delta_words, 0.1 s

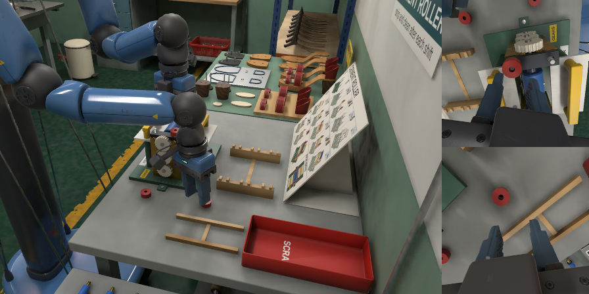R -39 558 660, 8 100 -2, 72 -7 -69, 39. L -100 439 817, 2 100 -2, -82 3 57, 33. Base. Camera 1467, 2 54 84, 100 -3 0

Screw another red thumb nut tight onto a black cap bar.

R right 14 down 11 away 28 tipaway 1 tipleft 3 L left 2 up 3 away 44 tipnear 2 ccw 11 tipright 1 open 6 B500500500
